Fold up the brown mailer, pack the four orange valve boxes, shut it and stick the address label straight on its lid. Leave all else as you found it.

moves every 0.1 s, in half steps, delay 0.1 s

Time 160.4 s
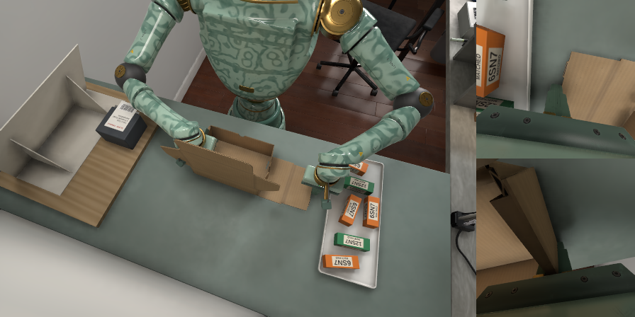C564 R462700358512592536407498536009e406648391 L551702312501600499407501538000e610643354

L487470505
L481464506
L474460509
L464454513
L457456516502500504500
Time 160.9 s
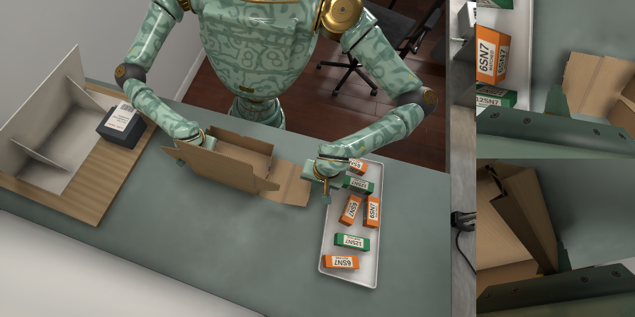C564 R462700358512592536407498536009e406648391 L548693314501600500407501538000e610639352

L453472518505502511500
L453492518508502520500
L460504515514502529500e505522513
L471504509515502535500
L478506507515500538500
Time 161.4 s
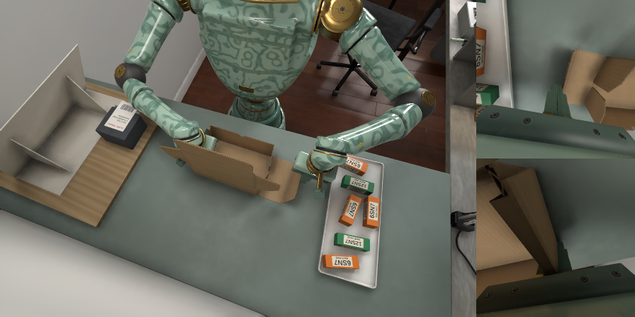C564 R462700358512592536407498536009e406648391 L539688318486599506409484538000e608639350

L481510506515500535500
L485528504510502524500
L488550504505502511500
L488566504500500500500
L488564504497500493500
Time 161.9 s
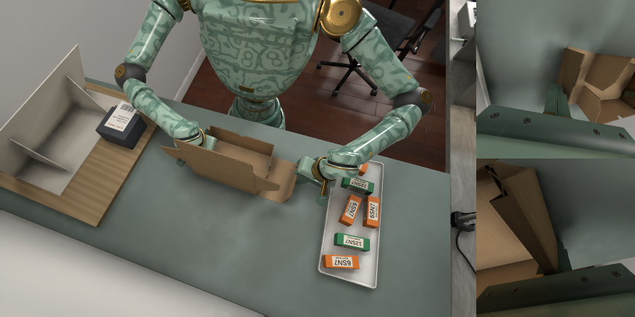C564 R462700358512592536407498536009e406648391 L535695319465593514414463536000e611644356

L488544504
L488516504
L491492506
L491478509
L486466512504500505500
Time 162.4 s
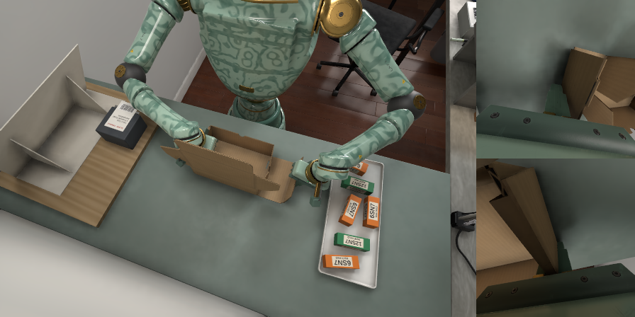C564 R462700358512592536407498536009e406648391 L534701320468594513413466536000e609648356

L480458518506500512500
L470450525507502517500
L460446533507502517500
L451448539505502506500
L449456537500502493535
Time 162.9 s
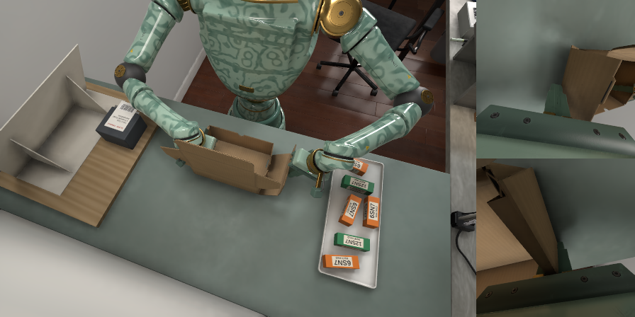C564 R461700358512592537406498535009e406647391 L528688325458590516417455534000e612644356

L454462526495502479500
L467466516489502470540
L471474509487500466515
L469482510487500464521
L465488512485500462500
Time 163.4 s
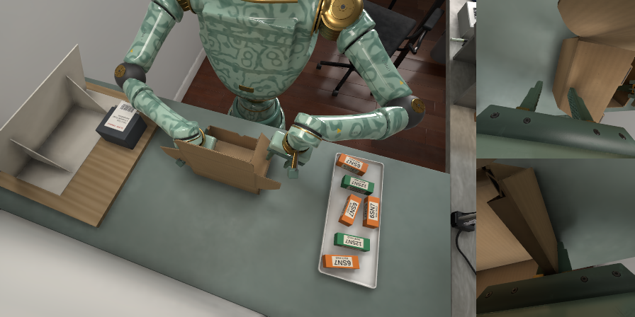C564 R461700358512592537407498536009e406647391 L518679331480598508410478537064e600640345

L463490511485500465500
L475494507491500479500
hold
hold
hold
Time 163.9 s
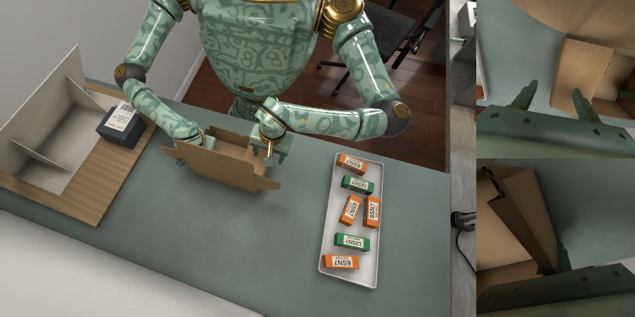C564 R461700358512592537407498536009e406647391 L512677333500600499407500538068e585633336

L491522509516498494500
L486542520531496488496
L486546527540498485500e457522494
L494542530542500483479e461522497
L508540523537498482500
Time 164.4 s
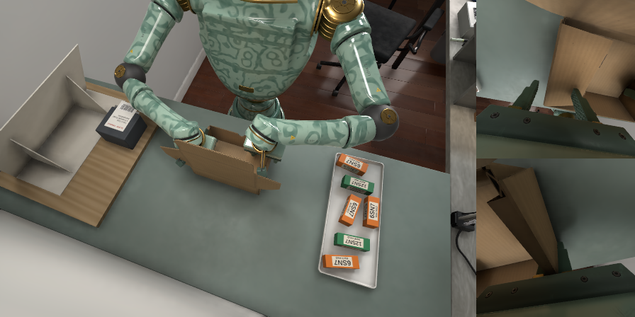C564 R461700358512592537407498536009e406648391 L510684338508597522407500536050e579635335

L521540515531498480485
L524530505519500487500
L517524500506500495490
L513534495501500498486
L511550495
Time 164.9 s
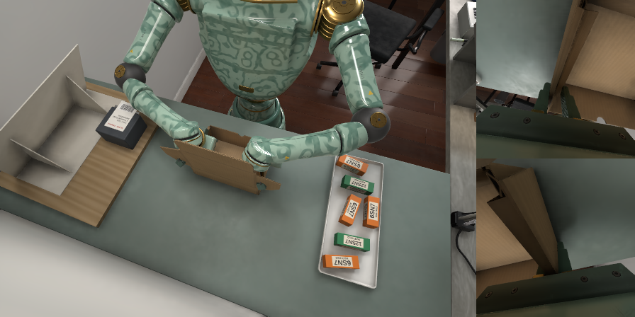C564 R461700358512592537407498536009e406648391 L514691340518590539407503536019e575638335

L507544497
hold
L502510497497500498497
L502506497497500498496
hold
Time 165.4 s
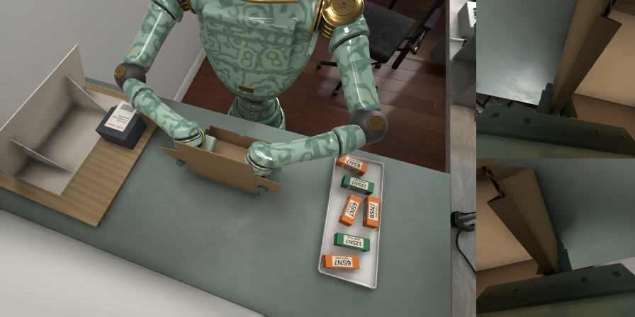C564 R461700358512592537407498536009e406648391 L515697340518590540407503536014e575642336

hold
hold
hold
hold
hold
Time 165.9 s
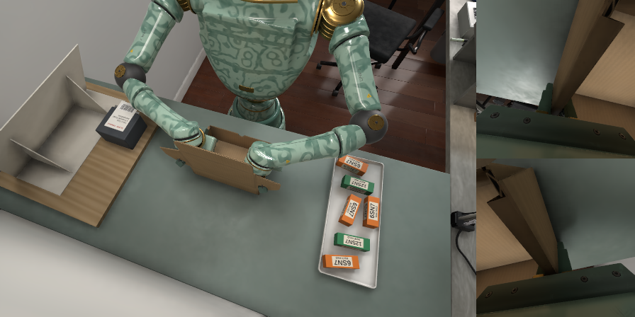C564 R461700358512592537407498536009e406648391 L515697340518590540407503536013e576642336

hold
hold
L502502497498502499497
L503502495498502499497
L503500495498500499497
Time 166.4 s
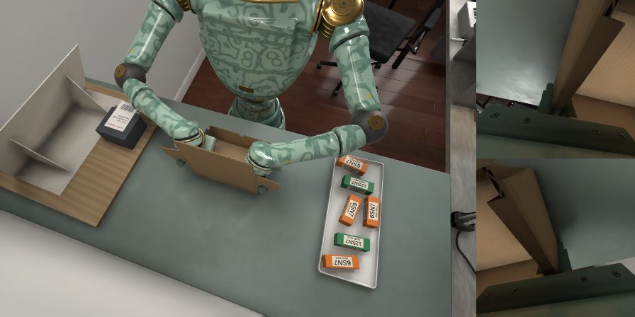C564 R461700358512592537407498536009e406648391 L515697340518590539407503536012e576642336

L502500497500500497497
hold
L501500498500500497497
hold
hold
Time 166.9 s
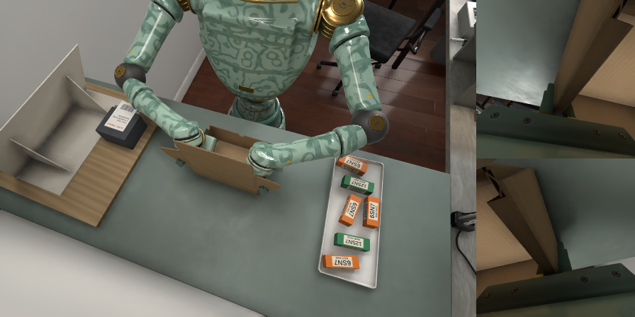C564 R461700358512592536407498536009e406648391 L515697340517590540406502535009e576642336

L501514498498502496500
L501528498
L503534500
L504538498
L503540500
